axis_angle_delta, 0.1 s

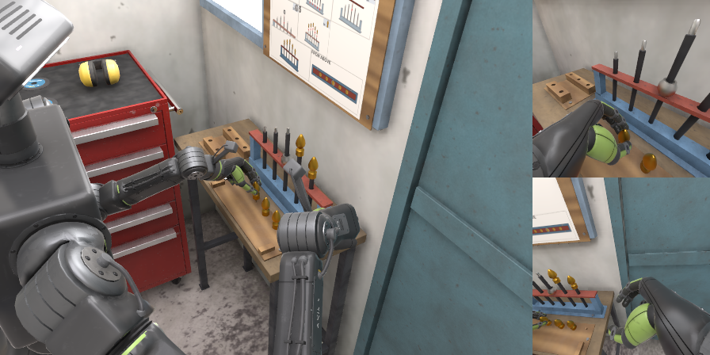R 476 -137 239, 12 67 -74, 98 -18 0, 40, tips 15 19 124, 24 75 125, 6 74 125, -10 40 66, -22 39 60. L 517 214 61, 51 -39 -77, -59 -81 1, 17, tips 15 -30 124, 24 -61 125, 7 -63 125, -10 -40 62, -21 -39 55. Base. Camera 78 -614 818, 39 69 -61, 87 -49 1

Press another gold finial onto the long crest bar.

right position: 0.0 0.0 0.0; gripper: 4.1; thumb: 0.0 0.0 0.0; index: 0.0 0.0 0.0; middle: 0.0 0.0 0.0; ring: 0.0 0.0 0.0; little: 0.0 0.0 0.0
left position: 0.1 0.0 3.8; gripper: 0.2; thumb: 0.1 -1.4 -0.4; index: -0.1 0.6 -0.2; middle: 0.0 0.7 -0.3; ring: 0.0 0.0 -0.3; little: 0.0 0.0 -0.1
base: 0.0 0.0 0.0
